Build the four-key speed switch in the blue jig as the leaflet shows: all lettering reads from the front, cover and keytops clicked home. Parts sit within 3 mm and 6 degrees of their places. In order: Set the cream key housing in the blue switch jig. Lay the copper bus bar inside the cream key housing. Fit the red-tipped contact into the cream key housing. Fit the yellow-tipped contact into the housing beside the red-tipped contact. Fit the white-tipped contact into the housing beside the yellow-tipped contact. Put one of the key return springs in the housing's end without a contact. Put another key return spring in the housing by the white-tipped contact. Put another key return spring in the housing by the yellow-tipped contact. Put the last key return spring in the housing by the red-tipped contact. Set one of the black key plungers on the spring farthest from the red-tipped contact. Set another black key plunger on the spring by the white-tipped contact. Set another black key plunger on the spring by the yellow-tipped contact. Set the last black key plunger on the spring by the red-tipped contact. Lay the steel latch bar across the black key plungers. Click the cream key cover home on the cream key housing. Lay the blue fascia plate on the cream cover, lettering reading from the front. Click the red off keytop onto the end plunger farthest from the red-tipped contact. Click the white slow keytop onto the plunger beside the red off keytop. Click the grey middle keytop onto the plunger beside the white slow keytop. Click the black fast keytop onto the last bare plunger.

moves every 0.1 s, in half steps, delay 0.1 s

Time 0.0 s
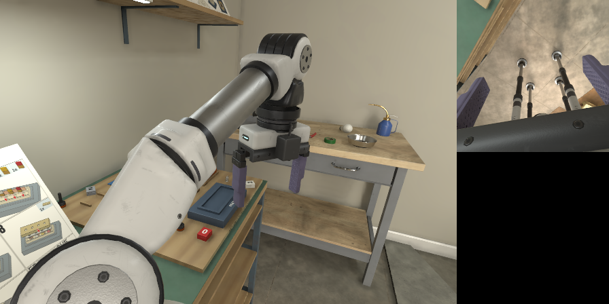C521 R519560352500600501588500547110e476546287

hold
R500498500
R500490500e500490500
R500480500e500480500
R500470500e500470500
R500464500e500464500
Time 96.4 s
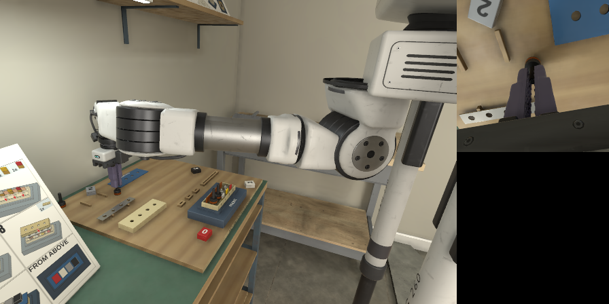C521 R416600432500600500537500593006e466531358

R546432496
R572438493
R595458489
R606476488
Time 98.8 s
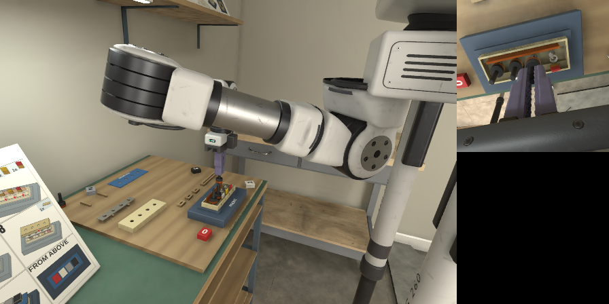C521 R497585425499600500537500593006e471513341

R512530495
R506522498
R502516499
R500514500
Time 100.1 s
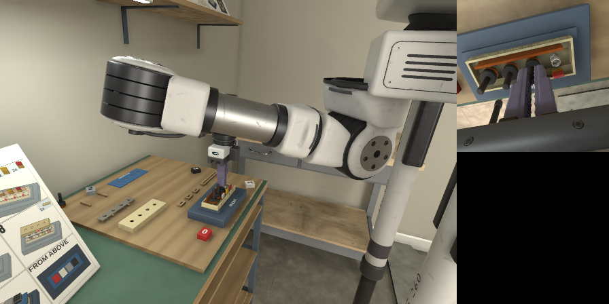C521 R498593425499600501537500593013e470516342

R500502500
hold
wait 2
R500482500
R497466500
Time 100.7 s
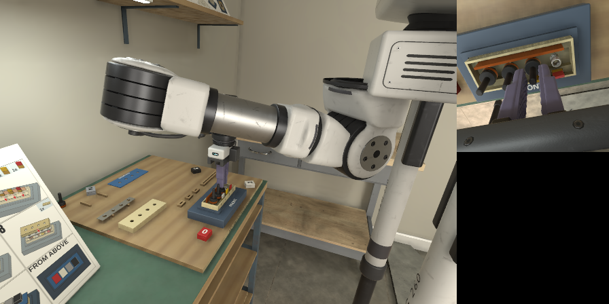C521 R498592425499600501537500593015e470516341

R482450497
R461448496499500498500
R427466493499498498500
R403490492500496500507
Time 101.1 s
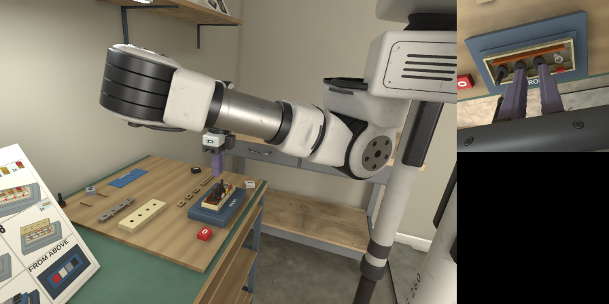C521 R491583424499600500537500593015e472513337

R390506489500496500500
R387508489500496500500
R387508489500494500500
R386508490500494500500
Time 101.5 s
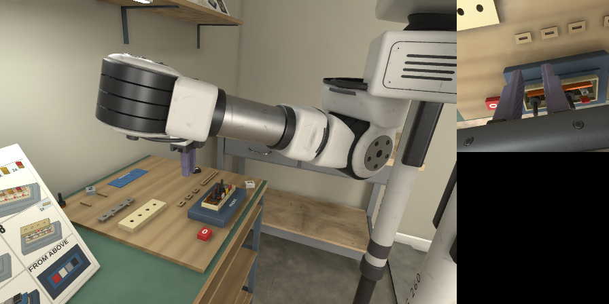C521 R468584421500600500534500594022e473516332

R387508492501494502500
R387508492501494502500
R389506490500494503500
R386506490498494501500
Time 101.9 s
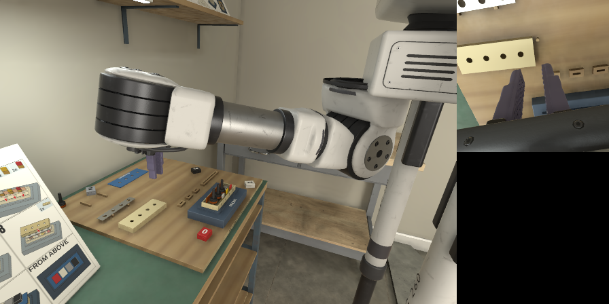C521 R448585419500600501530499595022e472519332

R386506490498494501500
R386508490501494502500
R389506490501494502500
R387506492500494503500
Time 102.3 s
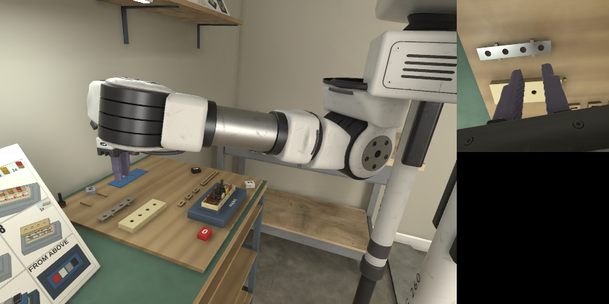C521 R426587416500600500526500596022e470522337

R388506493500494503500
R387506492
R386506490500496503500
R388508493500496503500
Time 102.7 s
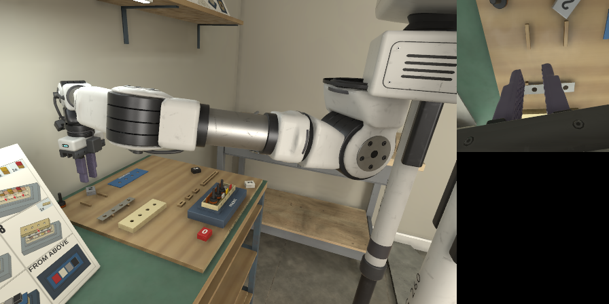C521 R400588413500600500523500597022e467527353

R405516495498496501500
R429526496
R459530497
R482526500
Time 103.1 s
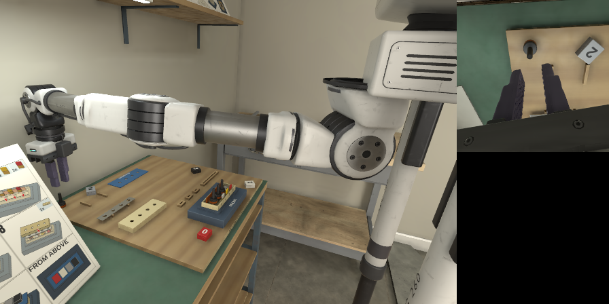C521 R386593411501600500521500598022e467534373

R496516501
R498510501
hold
hold
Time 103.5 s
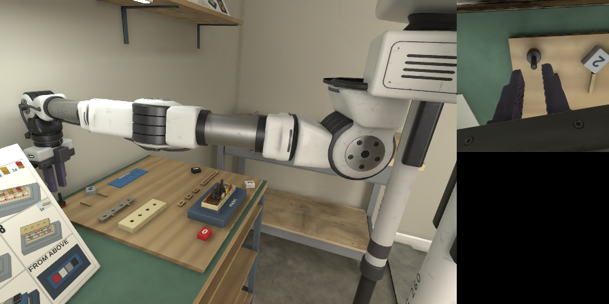C521 R385596411500600500521500598022e467535374

hold
hold
R500508500
R498518501
R498528501
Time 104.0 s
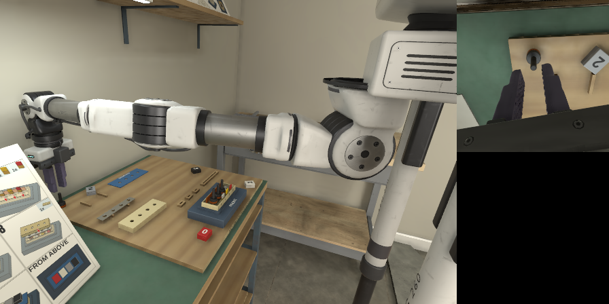C521 R385596411500600500521500598022e467536375

R500532503
R500526500
R500516500
R500506500
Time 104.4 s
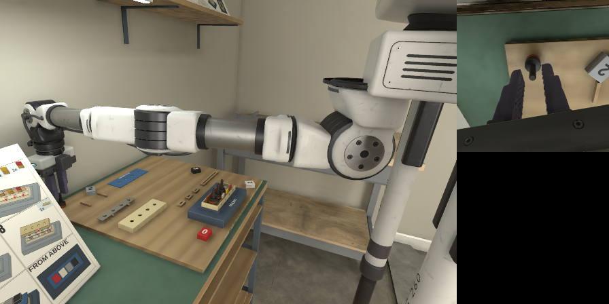C521 R385602412500600500521500598022e467538376

R500502500
R500500500501500502484
R500502500
hold
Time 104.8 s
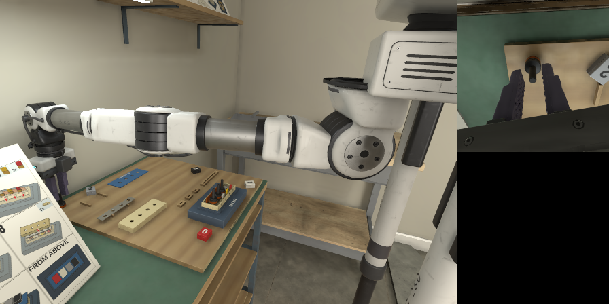C521 R385603412500600500521500598022e467538375

R500502500
hold
hold
hold
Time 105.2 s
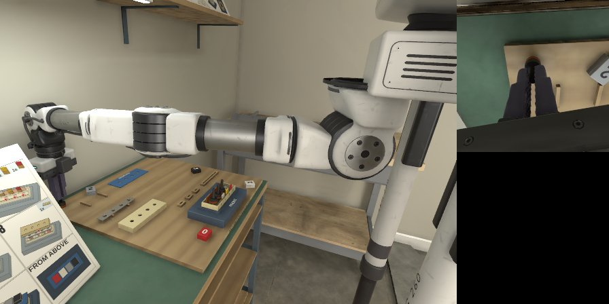C521 R385603412500600500521500598007e467538374

R500500500
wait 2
R501482502
R507464502
R525440505
R549432506
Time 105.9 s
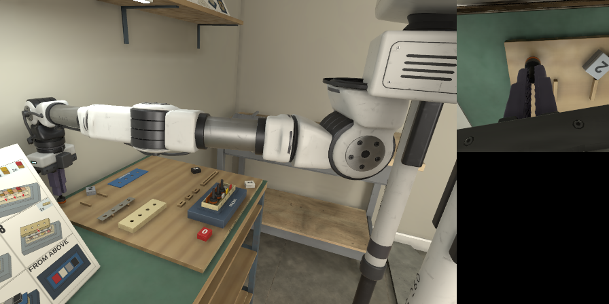C521 R386598412499600500521500598007e467537373

R577440512500502500500
R598460515500504497500
R610478518500506497500
R615486517500506497500
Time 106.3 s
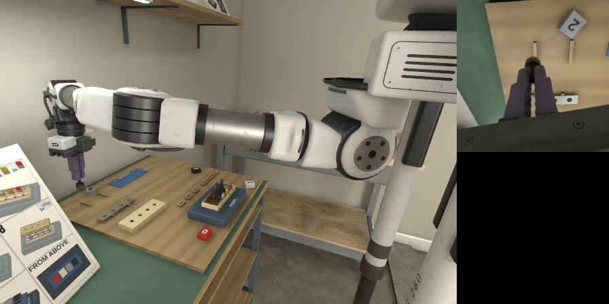C521 R404587415499600500523500597007e467526351

R615490517502506499500
R615490517500506497500
R615490517500506497500
R615488520500506497500
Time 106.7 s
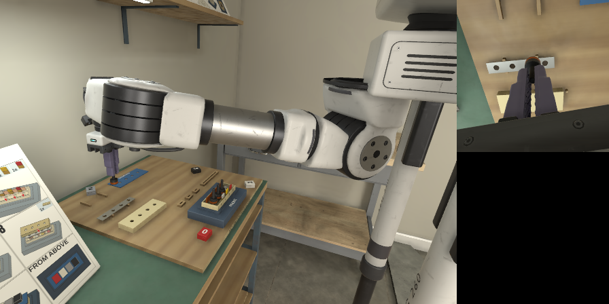C521 R424585419499600500527500596007e469523342

R615488520
R616488519500504497500e509474485
R615488517500506497500
R613488518500506500500
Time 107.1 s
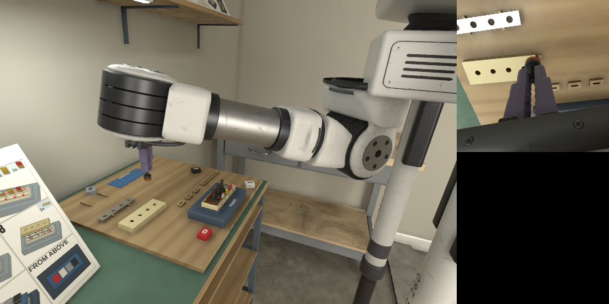C521 R447582423499600500530500595007e471518337

R613488518500506500500
R613488518499506498500
R613488518500506497500
R613488518500506497500
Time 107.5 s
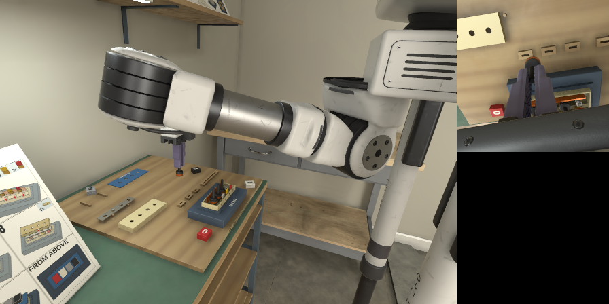C521 R472580427499600500534500594007e472513338

R613490518
R609492519500504500500
R594506516
R571520514
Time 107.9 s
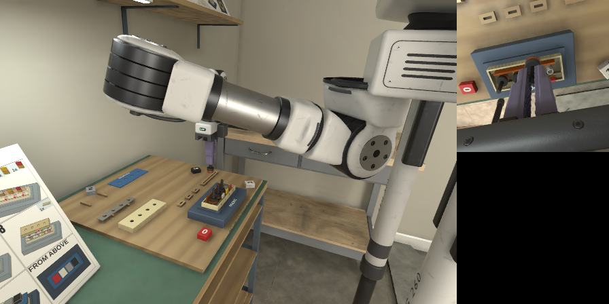C521 R494579431499600500537500593007e471510345

R540528508
R515526503
R503520500
R500512500
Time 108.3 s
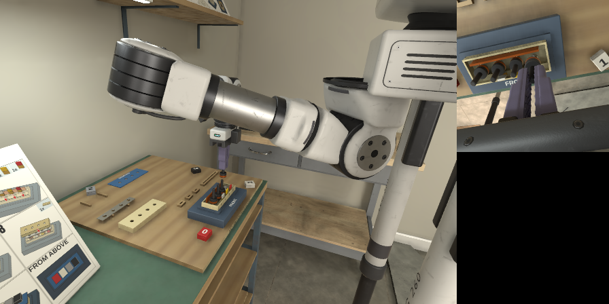C521 R499584433499600500537500593007e470511349

hold
hold
hold
R509514495
R516528494
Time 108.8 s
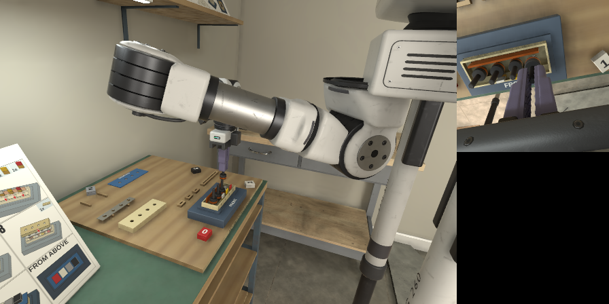C521 R499585432499600500537500593007e470512349

R515530496
R504520499
R502514499
R500514500
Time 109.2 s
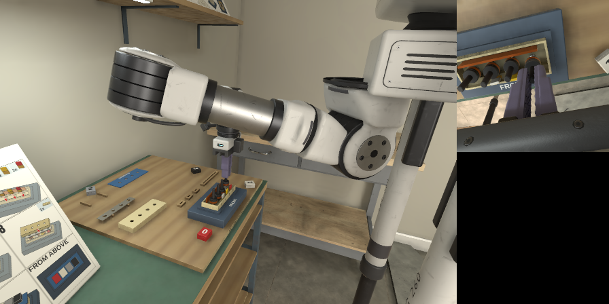C521 R501590432499600500537500593007e469514350

R500516500
R500518500
R500512500
hold
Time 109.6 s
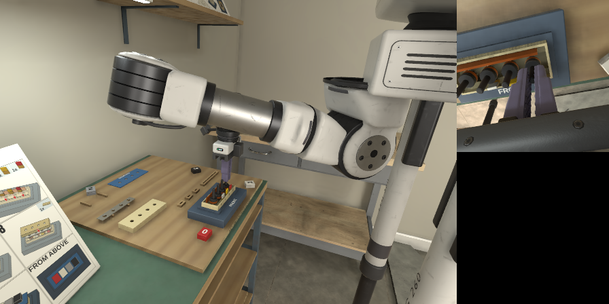C521 R501593432499600501537500593007e469515350

hold
R500504500500500500508
hold
hold
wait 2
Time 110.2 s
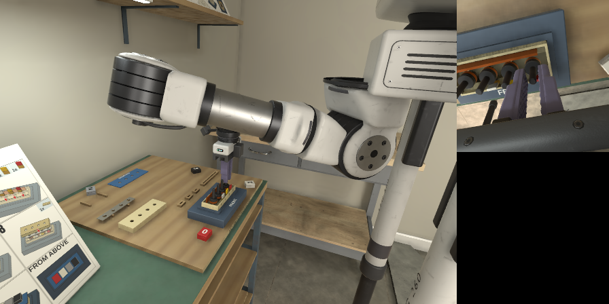C521 R501593432499600501537500593015e469516351

hold
R499480498
R496462498
R480450491500498500500
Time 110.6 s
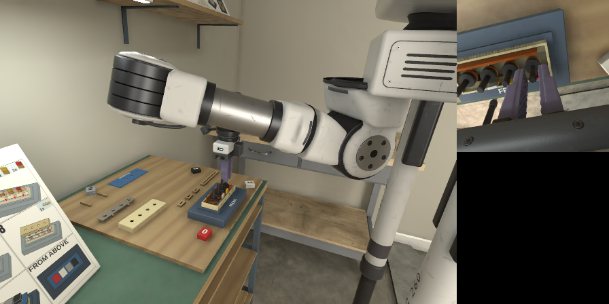C521 R501590432499600501537500593015e469514350

R459454482500492500521
R429476470500476500500
R407500462500460500500
R397514460500448500500
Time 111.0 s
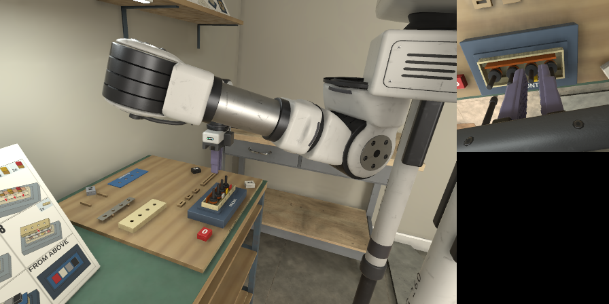C521 R491584427499600501527500596015e471511342

R399516462500442500500
R400516463500438500500
R401516462500438500500
R401514462498438501500
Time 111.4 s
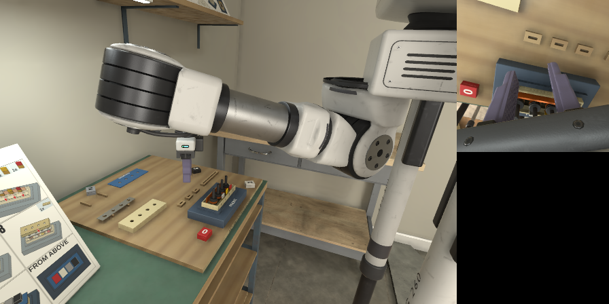C521 R471587419500600501486499599036e474513331

R403514463498440501500
R401514465498440501500
R403516463500440500500
R403516463501438502500
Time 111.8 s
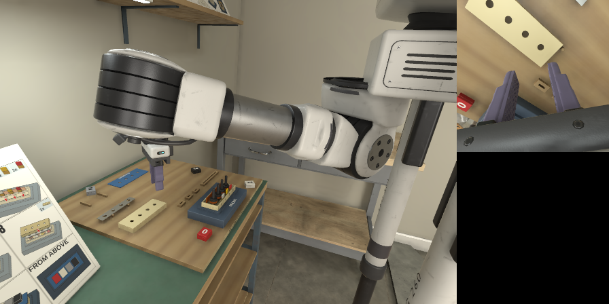C521 R449590410500600500442500582036e475515326

R401516462500438503500
R400516463498440501500
R404520465498444501500
R418534472501456502500
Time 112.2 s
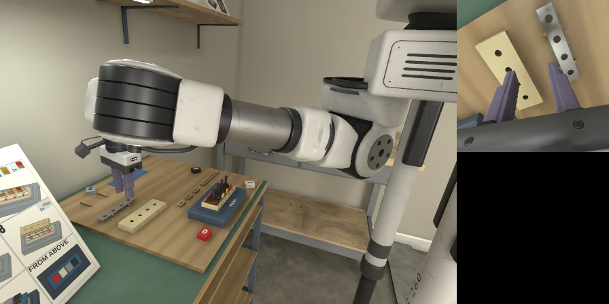C521 R429594402500600500414500550036e474518327

R438546481501472502500
R467546491501486502500
R487536497
R498520501
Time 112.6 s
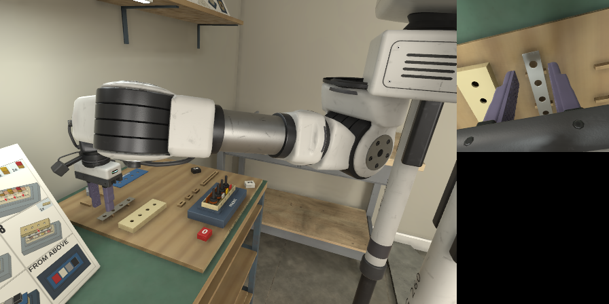C521 R421602399500600500407500538036e473523329

R500510500
hold
hold
hold
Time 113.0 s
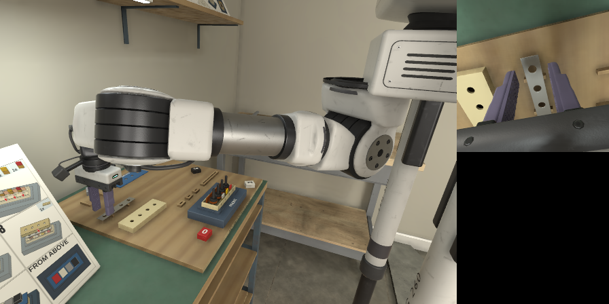C521 R420604399499600500408499538036e472524329

R501506502
R501510502
R501516502
R500518500
R500516500
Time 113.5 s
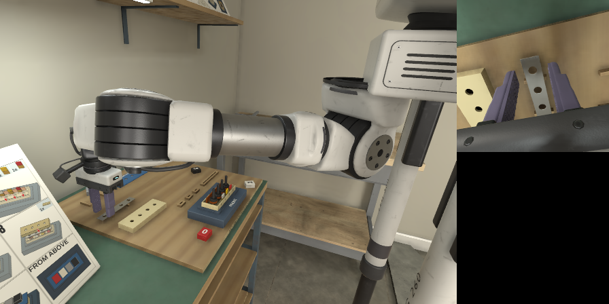C521 R421605399499600500408499538036e472525329

R500512500
hold
hold
hold
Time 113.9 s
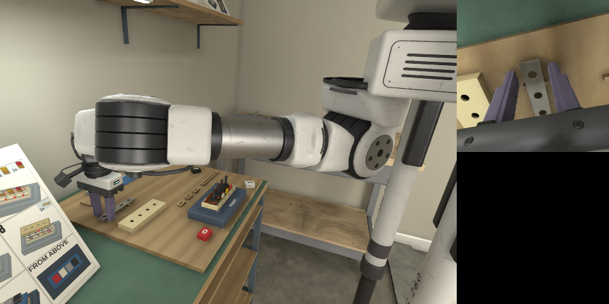C521 R421608399499600500408499538036e472526329

R500500500500500500479
hold
hold
hold
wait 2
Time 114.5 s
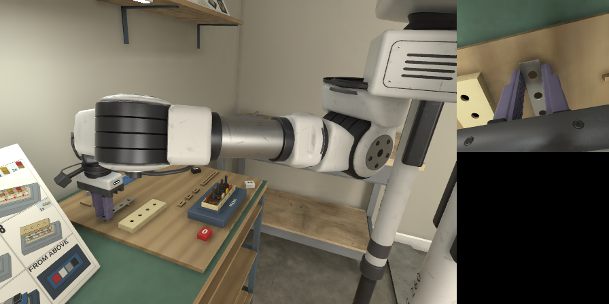C521 R421608399499600500408499538021e472526329

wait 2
R502482499
R506460501
R524436504
R548426508
R576434510499498498500
